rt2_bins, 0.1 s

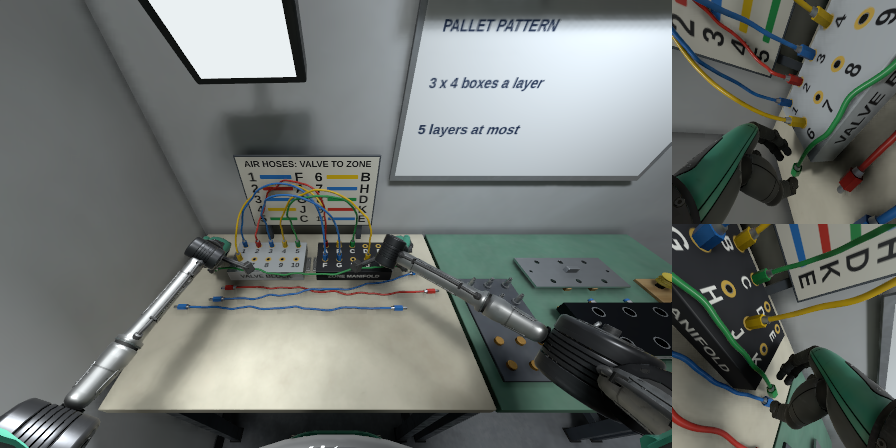R 548 -211 61, 3 -53 -85, 100 4 1, 30, tips 15 24 125, 24 70 126, 6 70 125, -10 40 66, -21 39 60. L 542 379 61, 3 51 -86, -100 4 -2, 31, tips 15 -24 124, 24 -70 125, 7 -70 125, -10 -40 66, -21 -39 60. Base. Head 0 40. Camera 90 0 616, 76 0 -65, 0 -100 0

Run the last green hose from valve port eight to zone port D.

0 128 126 127 116 128 129 174 128 128 128 128 128 128 128 128 128 128 128 128 128 128 128 129 130 127 139 128 127 173 128 128 128 128 128 128 128 128 128 128 128 128 128 128 128 128 128 128 128 128
